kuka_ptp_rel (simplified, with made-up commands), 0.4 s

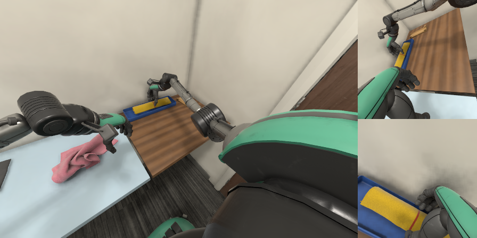R joints 60 28 -13 44 45 -60 -8, 702 -384 858, 5 20 -98, 100 -6 4, 54, tips 15 11 125, 21 82 125, 4 79 126, -13 83 122, -28 84 109. L joints 84 25 -79 111 65 -66 27, 419 -94 959, 0 1 -100, -51 86 1, 60, tips 15 -9 124, 21 -84 126, 4 -84 125, -12 -84 122, -28 -87 109. Torso joints 244. Base. Head -41 37. Camera 116 -57 1304, 53 -53 -67, -65 -75 8

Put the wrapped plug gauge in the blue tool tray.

R: PTP_REL {A1 -0.98, A2 -0.66, A3 0.29, A4 -1.87, A5 0.40, A6 2.37, A7 -1.51}
R: GRIP(58.5)
R: SET_middle({middle_x -0.6, middle_y 2.7, middle_z -0.9})
L: GRIP(60.7)
